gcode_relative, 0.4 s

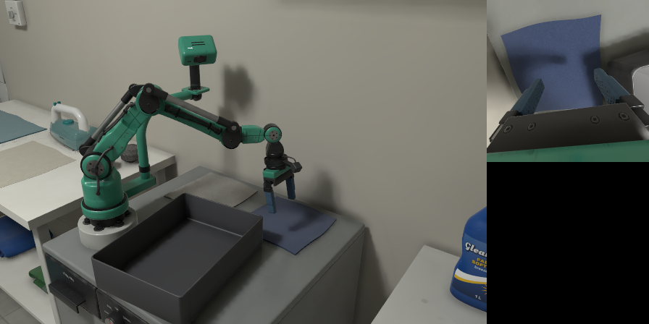R 335 284 82, 19 0 -98, -1 -100 0, 76. Camera 849 -525 638, -56 71 -42, 79 61 -1

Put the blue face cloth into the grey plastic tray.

G91 G1 X-1.4 Y-5.9 Z-45.7
